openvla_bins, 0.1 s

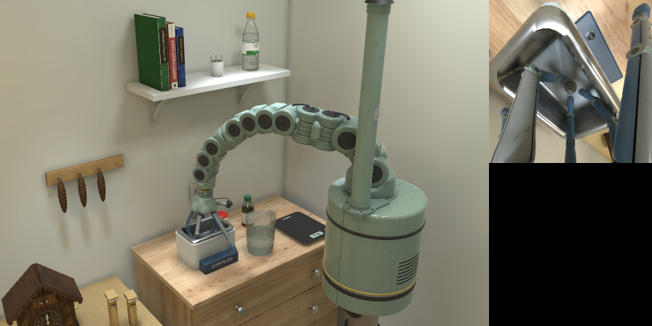R -155 290 1913, -7 91 41, -80 20 -57, 36, tips 0 -24 191, 138 -45 166, 14 19 191, -14 20 192, -133 -43 170. Camera 1072, 0 -92 -38

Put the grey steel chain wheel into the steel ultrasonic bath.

129 122 127 128 128 128 52 128 128 128 128 128 128 128 128 128 128 128 128 128 128 128
